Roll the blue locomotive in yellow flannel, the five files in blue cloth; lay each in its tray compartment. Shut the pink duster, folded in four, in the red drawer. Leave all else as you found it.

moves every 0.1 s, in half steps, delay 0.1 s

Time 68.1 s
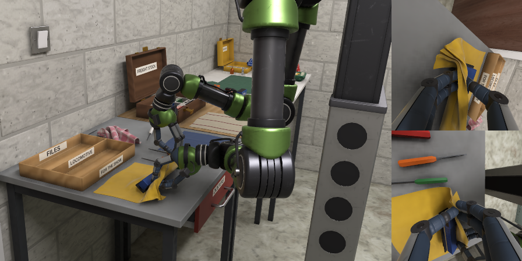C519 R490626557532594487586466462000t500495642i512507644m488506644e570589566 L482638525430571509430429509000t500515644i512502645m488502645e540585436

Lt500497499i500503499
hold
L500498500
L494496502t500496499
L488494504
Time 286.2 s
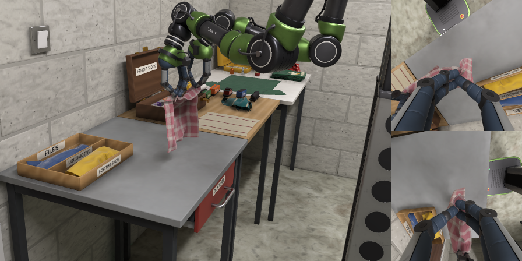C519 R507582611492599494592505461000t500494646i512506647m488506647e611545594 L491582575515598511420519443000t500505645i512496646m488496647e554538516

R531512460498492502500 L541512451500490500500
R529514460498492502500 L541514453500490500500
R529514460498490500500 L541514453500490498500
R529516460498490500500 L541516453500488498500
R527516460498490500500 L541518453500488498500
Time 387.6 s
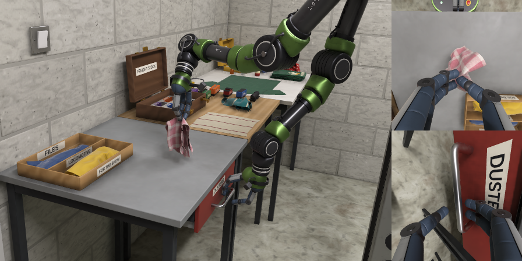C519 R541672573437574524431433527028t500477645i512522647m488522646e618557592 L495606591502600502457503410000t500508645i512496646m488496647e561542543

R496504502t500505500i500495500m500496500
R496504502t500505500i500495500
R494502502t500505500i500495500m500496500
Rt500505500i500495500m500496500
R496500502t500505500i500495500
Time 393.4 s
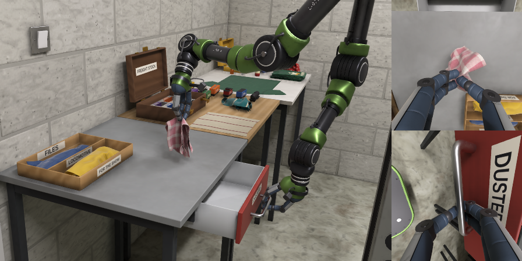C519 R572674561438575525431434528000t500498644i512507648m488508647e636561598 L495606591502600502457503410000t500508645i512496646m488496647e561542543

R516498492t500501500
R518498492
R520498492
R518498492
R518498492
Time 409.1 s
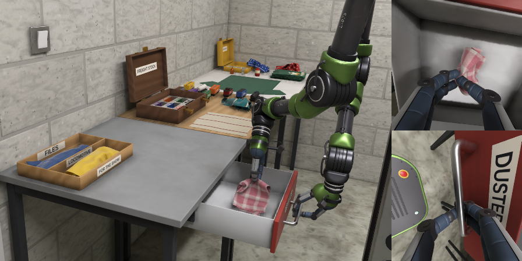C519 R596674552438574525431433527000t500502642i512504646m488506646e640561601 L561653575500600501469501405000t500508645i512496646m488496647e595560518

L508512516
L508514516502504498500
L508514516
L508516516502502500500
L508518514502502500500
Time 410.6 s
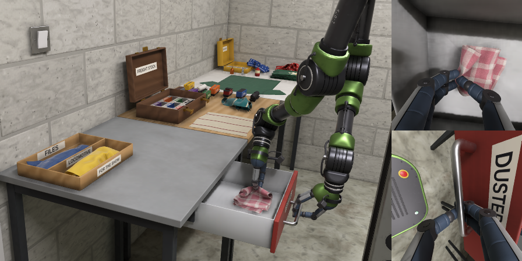C519 R596674552438574525431433527000t500502642i512504646m488506646e640561601 L565666584502600506463506407000t500508645i512496646m488496647e591556532

hold
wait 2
L502500500502500498500t500485492i500510494m500512494
L502502500506500496500t500496497i500500498m500501498
L502502502508498496500t500509500i500488500m500489500
L502502500508498496500t500514500i500485500m500485500
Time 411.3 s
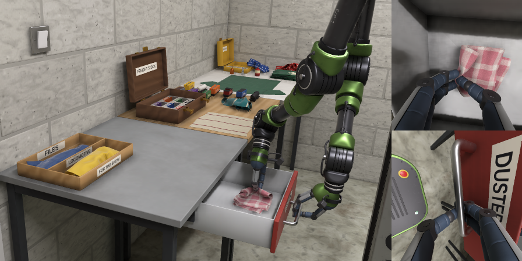C519 R596674552438574525431433527000t500502642i512504646m488506646e640561601 L565667585503600508463508408000t500508645i512495646m488495646e591555533

L502500502508500496500t500514501i500485501m500484501
L502500502508500496500t500508501i500491501m500491501
L504500504510500498500t500502500i500497500m500497500
L504502502510500498500
L504502504510500496500
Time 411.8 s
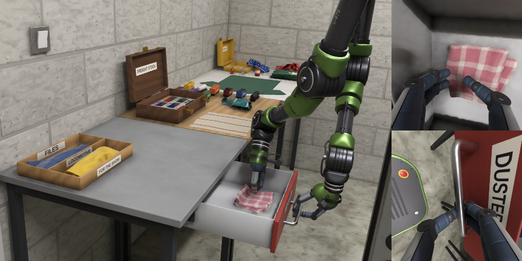C519 R596674552438574525431433527000t500502642i512504646m488506646e640561601 L565667585506599514464515408025t500521646i512480646m488480647e591556530

L504500504510500496500
L504500506510500496500
L504500504510500498500
L502502502506500498500
L502500500
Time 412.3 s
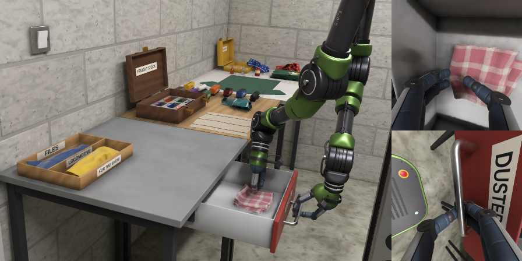C519 R596674552438574525431433527000t500502642i512504646m488506646e640561601 L566668587509597521464523409023t500521645i512480646m488480646e592558526

hold
hold
Lt500497500i500503500m500504500
L500496496t500496500i500504500m500505500
L498496492502500502500t500496500
L498496490t500496500i500504500m500505500
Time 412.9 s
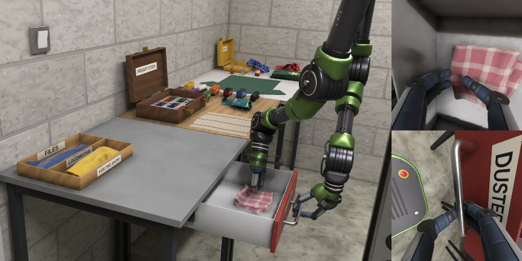C519 R596674552438574525431433527000t500502642i512504646m488506646e640561601 L566668587509597523465524410018t500518645i512483646m488484647e592558526

L498496490t500496500i500504500m500505500
L496496492500500504500t500496500m500505500
L496496494t500496500i500504500m500505500
L496498496502498504500t500496500i500504500m500505500
L496498498502498504500t500496500m500505500
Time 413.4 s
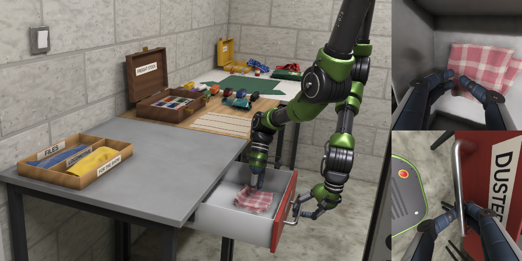C519 R596674552438574525431433527000t500502642i512504646m488506646e640561601 L565667585507597523464524410006t500512645i512488646m488490647e593558523

L496498498502498504500t500496500i500504500m500505500
L494500502502500504500t500496500i500504500
L492502502502500504500t500496500i500504500
L490502504502498504500i500504500
L490502506502498506500t500498499i500501500m500503499
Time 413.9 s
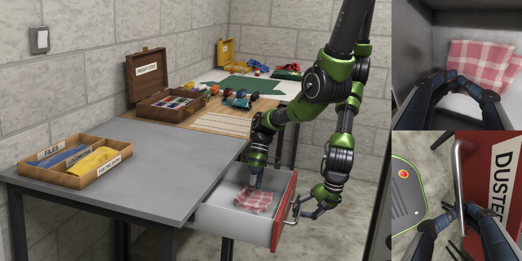C519 R596674552438574525431433527000t500502642i512504646m488506646e640561601 L563668585504597525464525410000t500507645i512493646m488495647e593559522

L490502506t500493497i500505498m500508497
L490502506502500504500t500487494i500509496m500512495
L490502506502500504500t500485492i500511495m500514494
L492502506502498506500t500486492i500510495m500513494
L494504508i500510495
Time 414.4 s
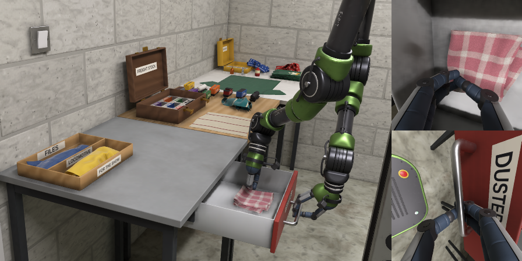C519 R596674552438574525431433527000t500502642i512504646m488506646e640561601 L560668587501597526464525410000t500503644i512497645m488498646e592558524

L494504508502498504500
L494502510502500504500
L494502510502500504500
L494502510502498504500
L494504510502498504500
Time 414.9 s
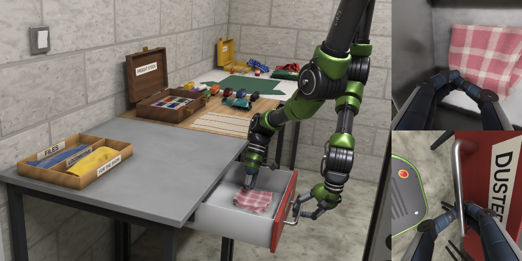C519 R596674552438574525431433527000t500502642i512504646m488506646e640561601 L558669589498596527464525410000t500502643i512497645m488498646e591557527

L494504510502498504500
L494504510502500504500
L496504510500500504500
L496504510500500504500
L496504510502498504500
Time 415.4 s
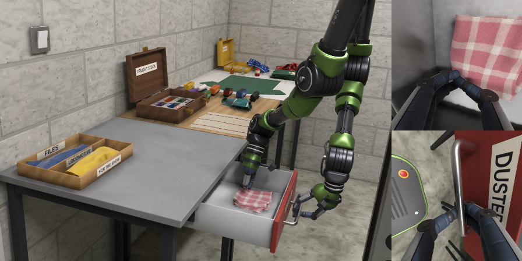C519 R596674552438574525431433527000t500502642i512504646m488506646e640561601 L557670591495596528464524410000t500502643i512497645m488498646e590556530

L494502510
L498502506
L500500504500500502500
hold
hold
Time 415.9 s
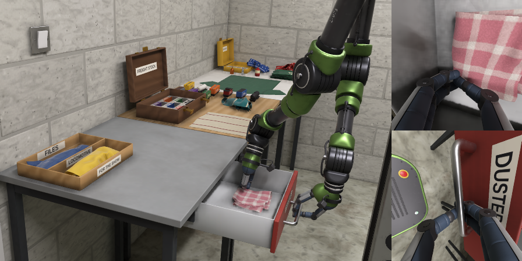C519 R596674552438574525431433527000t500502642i512504646m488506646e640561601 L556671593493595529465525410000t500502643i512497645m488498646e589555534

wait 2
L500502498
L500504498
L500506498
L502508498
L502508498
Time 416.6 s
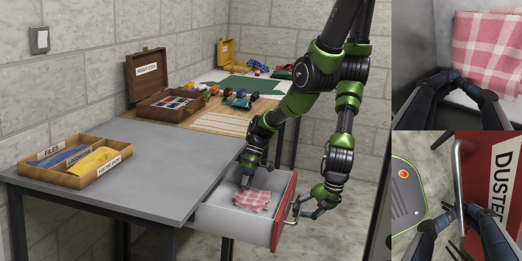C519 R596674552438574525431433527000t500502642i512504646m488506646e640561601 L556672593493595529464524410000t500502643i512497645m488498646e588554535

L502506498
L502506498
L502506498
L502506498
hold
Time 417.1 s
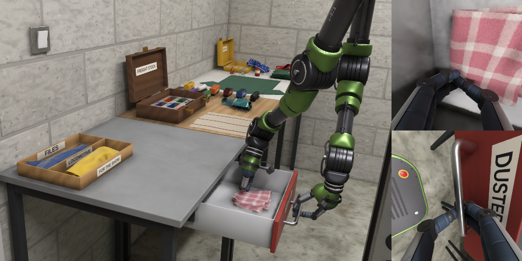C519 R596674552438574525431433527000t500502642i512504646m488506646e640561601 L556674593493595529464524410000t500502643i512497645m488498646e587553538

R502500500 L502498498
hold
hold
R502498498i500481490
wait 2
L502492498
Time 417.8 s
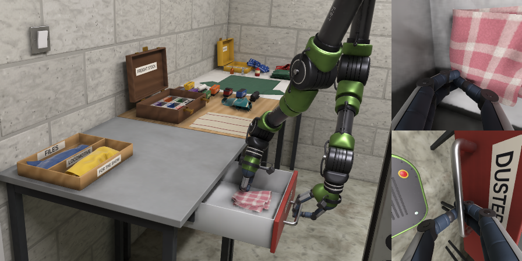C519 R596674552438574525431433527000t500502642i512504646m488505645e640561600 L556674593493595529464524410000t500502643i512497645m488498646e587553538

L502484498
L502478496
L504474494498500500500i500509496
L506470490t500497497i500501498m500503497
L508468488496500498500t500514501i500486501m500487500
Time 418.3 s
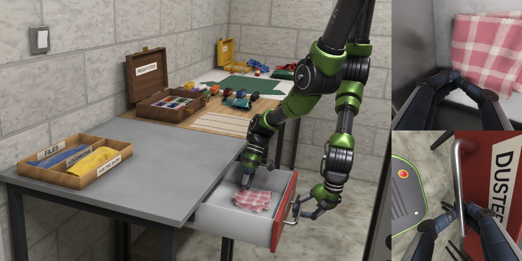C519 R596674552438574525431433527000t500502642i512504646m488505645e640561600 L556670593493596528465524410000t500502643i512497645m488498646e589555533

L510466480492502498500t500523502i500478502m500476501
L510464476490502496500m500480501
L510462474488502496500t500516501i500485501m500483500
L510464474488502496500i500492500m500491500
L508464474490502496500t500504500
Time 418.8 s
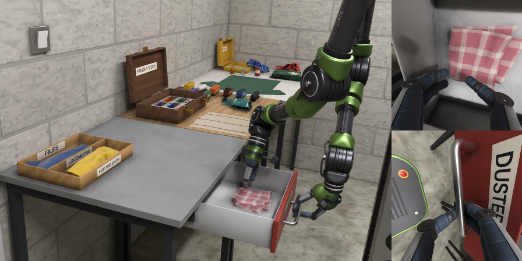C519 R596674552438574525431433527000t500502642i512504646m488505645e640561600 L558662588495597522464519409034t500526645i512475647m488476646e592558524

L508466474490502498500
L506466474490500498500
L506466474490500498500
L506466472490500498500
L506468470490500500500
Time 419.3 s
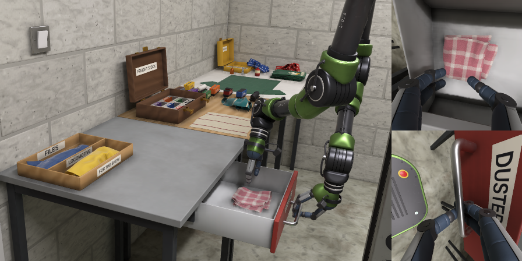C519 R596674552438574525431433527000t500502642i512503646m488505645e640561600 L559655582498599514464513408039t500529645i512472647m488472647e595559519

L504468472490500500500
L504470472492500500500
L504480480494500500500
hold
hold
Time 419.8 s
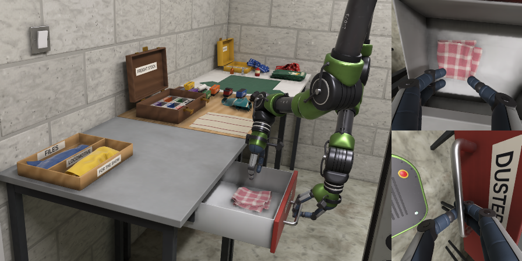C519 R596674552438574525431433527000t500502642i512503646m488505645e640561600 L560649576498600508464507407040t500529645i512472647m488472647e596560514

hold
L498486494500502502500t500505500i500496500m500496500
R500496498 L496472486502502502500t500513500i500487500m500487500
L494464478502504502500t500515500i500486500m500485500
R498496500 L494462476t500511500i500489500m500489500
R496496500 L492464474
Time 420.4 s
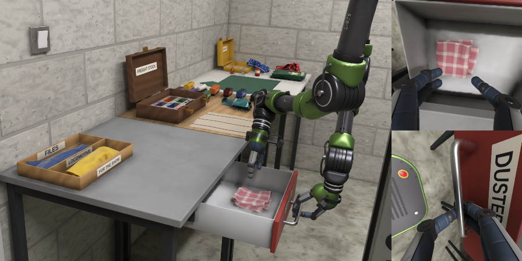C519 R595674552438574525431433527000t500502642i512503646m488505645e640561601 L559645575497600509462507408059t500539645i512463647m488463647e598561510

R492496502 L490464474500502502500
R490498504 L490466470500504502500
R486498504 L488466468
R484498504 L487466464500504502500
R484496504 L483466462
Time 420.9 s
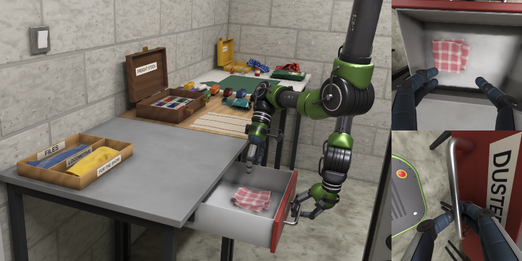C519 R594674552438574525431433527000t500501642i512502646m488504645e640561601 L557638568496600509460507408069t500544645i512458647m488458647e600561503

R480496506 L481468456500504502500
R476496508 L477468454
R474498510 L475468450502504504500
R472498510t500516490i500485492m500487493 L473468448
R470496510t500510494i500490495m500492496 L471468448500504504500
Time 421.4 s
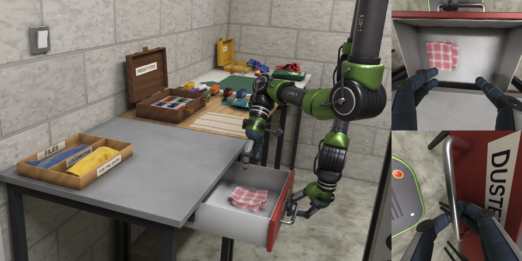C519 R590674554438574526431433527000t500501642i512501646m488503645e640561600 L552630559495599510458507410069t500544645i512458647m488458647e605561495

R468496512t500504498i500496498m500497499 L471470448500504502500
R466496513 L471472448500504502500
R464498513t500514492i500488493m500491495 L471474450500504502500
R464498513t500520488i500483490m500486492 L473478452
R462498513t500520488 L475480456500504502500
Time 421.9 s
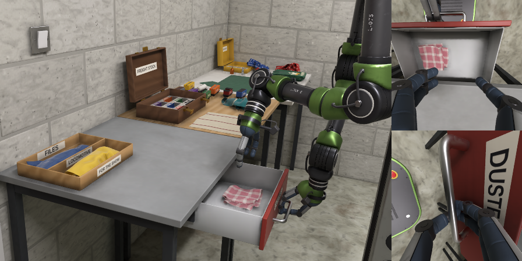C519 R584674556438574526431433527000t500499643i512502646m488503645e639561600 L546624547494599511455507411069t500544645i512458647m488458647e611560490

R460498515 L479482458
R458496515 L481484462
R458496515 L481486466500502502500
R458496517 L482486468
R456496517 L484488468498504500500
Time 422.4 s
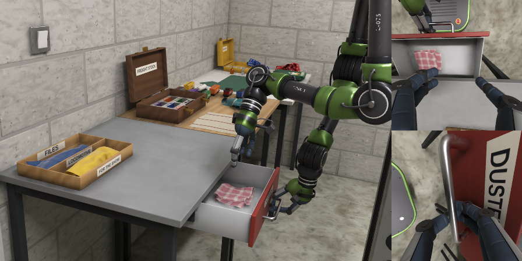C519 R576674559438574526431433527000t500500642i512500645m488501645e637561599 L541620538494599512453507412069t500544645i512458647m488458647e615559488

R454496517 L486488468
R454496517 L486492470
R454496517 L486492474500502502500
R454496517
R454496517 L496496492
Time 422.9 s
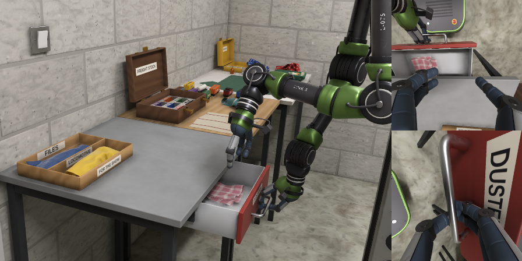C519 R567674563438574526431433527000t500500642i512500645m488501645e634561597 L538618531494599511451507413069t500544645i512458647m488458647e618559489

R454496517 L500500498
R454496517
R454496517
R456496517
R458496515
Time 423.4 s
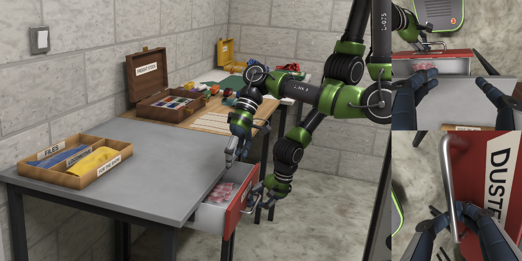C519 R558674566438574526431433527000t500500642i512500645m488501645e629560594 L537618530494599511451507413069t500544645i512458647m488458647e619559489

R460496515
R462496515
R464496513
R466496513
R468496510
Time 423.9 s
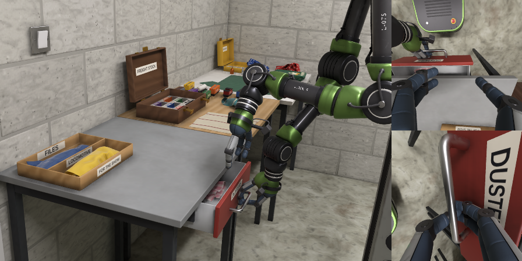C519 R551674569438574526431433527000t500500642i512500645m488501645e623559593 L537618530494599511451507413069t500544645i512458647m488458647e619559489

R470496510
R472496510
R474496508
R476496508
R480496506
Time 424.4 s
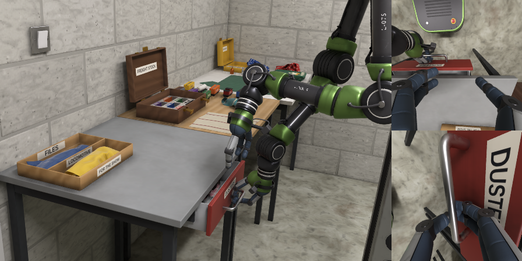C519 R545674572438574526431433527000t500500642i512500645m488501645e619557591 L537618530494599511451507413069t500544645i512458647m488458647e619559489

R482496506
R486496504
R488496502
hold
hold
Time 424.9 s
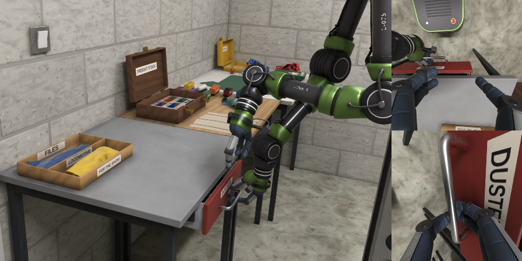C519 R543674573438574526431433527000t500500642i512500645m488501645e616557590 L537618530494599511451507413069t500544645i512458647m488458647e619559489

hold
R494494500498498500500
R490494502496498498500
R484494504
R482494504
R482494504
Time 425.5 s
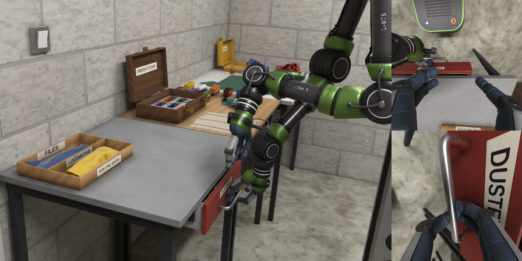C519 R542674573438574525431433527000t500500642i512500645m488501644e616557591 L537618530494599511451507413069t500544645i512458647m488458647e619559489

R484494502
R484494502
R486494502
R486494502498498500500
R486494502
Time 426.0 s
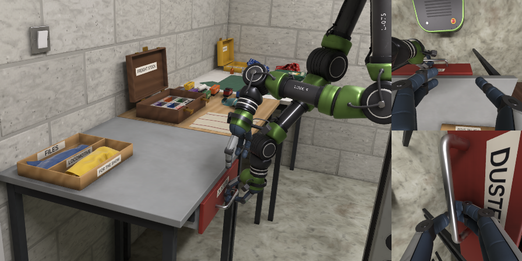C519 R540674574438575525431433527000t500500642i512500645m488501644e613556590 L537618530494599511451507413069t500544645i512458647m488458647e619559489

R486494502
R484494502
R484494502
R484494502
R486494502
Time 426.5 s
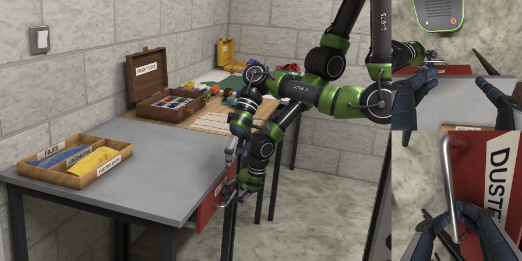C519 R538674574438575524431433527000t500500642i512500645m488501644e611555590 L537618530494599511451507413069t500544645i512458647m488458647e619559489

R486494502
R486494502
R486494502
R486494502
R484494502
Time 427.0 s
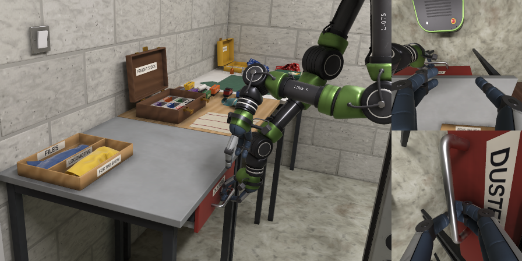C519 R537674575438575524431433527000t500500642i512500645m488501644e609554589 L537618530494599511451507413069t500544645i512458647m488458647e619559489

R480494504
R500500502500500500500
hold
hold
hold
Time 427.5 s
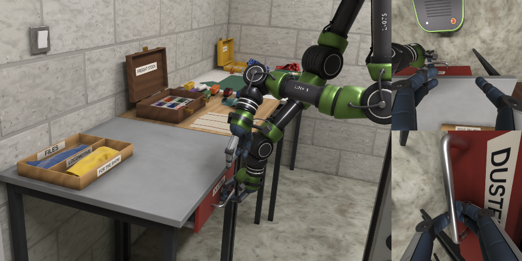C519 R537674575437574525431433527000t500500642i512500645m488501644e608554589 L537618530494599511451507413069t500544645i512458647m488458647e619559489

hold
hold
R500498500
R502496498t500514492i500489494m500492495
R504494496498500500500t500497499i500504499m500506499
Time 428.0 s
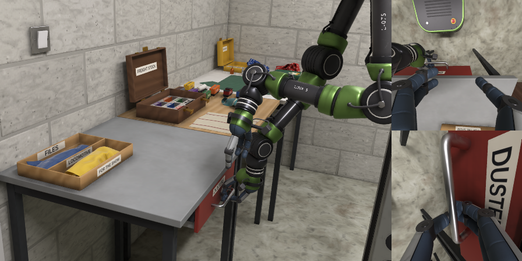C519 R537674575438574525431433527000t500500642i512500645m488501644e608554589 L537618530494599511451507413069t500544645i512458647m488458647e619559489

R506492496t500479503i500513500m500518502
R508492496i500519501
R508494496t500476504m500522503
R504496496i500521502m500524502
R502496498t500493501i500519502m500523502
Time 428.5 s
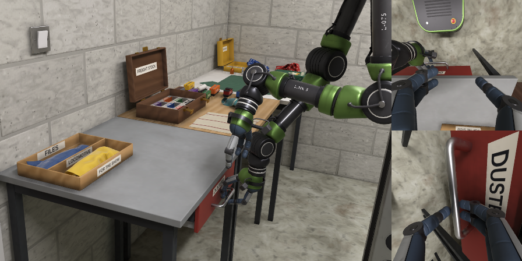C519 R539673574438574524431433527019t500478645i512514645m488514645e612556590 L537618530494599511451507413069t500544645i512458647m488458647e619559489

R500496498i500518501m500521501
R498494498i500515501m500518501
R496492498i500513501m500516502
R496492498
R498492498i500509501m500512502
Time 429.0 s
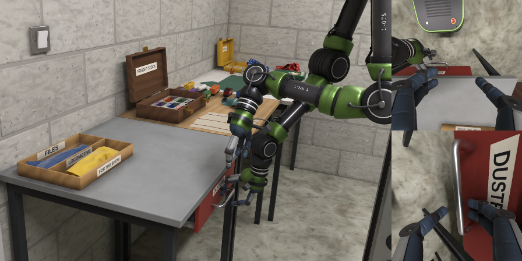C519 R541673574438574524431433527037t500474646i512528646m488528646e615556591 L537618530494599511451507413069t500544645i512458647m488458647e619559489

R498492498i500507501m500510501
R500492498i500505501m500508501
Ri500503501m500506501
Ri500501501m500504501
Ri500500501m500503501
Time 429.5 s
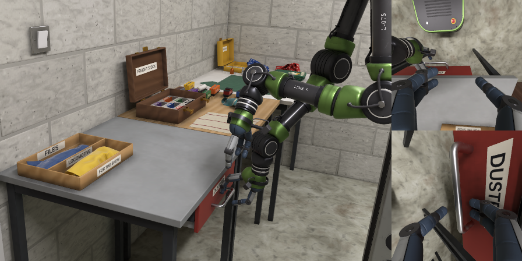C519 R541672573438574524431433527041t500474646i512531647m488531647e617557592 L537618530494599511451507413069t500544645i512458647m488458647e619559489

Ri500499501m500502501
Ri500498501m500501501
Ri500497500m500500501
R500494500500502498500m500500501
R500488498i500497499m500499500
R502482498i500497499
R506478498m500499499
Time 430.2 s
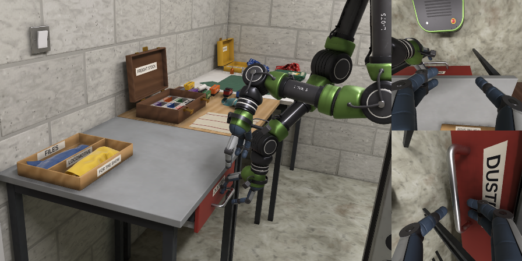C519 R541671573438575525431434528037t500474646i512527647m488528648e618557592 L537618530494599511451507413069t500544645i512458647m488458647e619559489

R508476498
R512476498m500498500
R514472498m500498500
R518470496
R526466496
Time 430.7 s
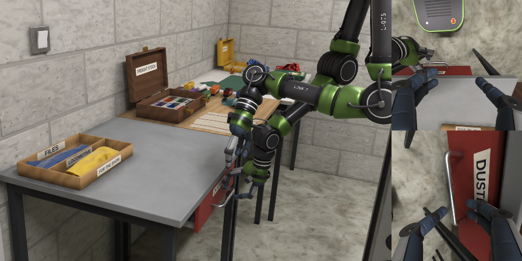C519 R542665572439575525430434528035t500474646i512525647m488526647e624559595 L537618530494599511451507413069t500544645i512458647m488458647e619559489

R532462496t500496500i500504500m500503500
R540458495500500498500t500488500i500512500m500512500
R544456497t500483500i500517500m500517500
R546458499498500496500
R544460499498500496500
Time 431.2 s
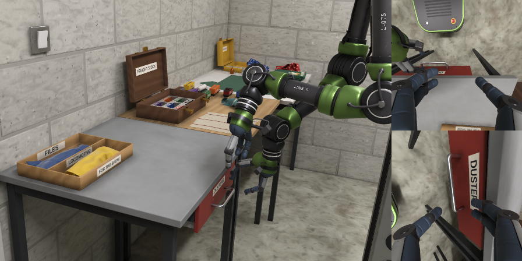C519 R550657572440576524430435528060t500461646i512537647m488538647e635561601 L537618530494599511451507413069t500544645i512458647m488458647e619559489

R540464499498500496500
R536468499498500496500
R534470499
R532472500498500496500
R532474500
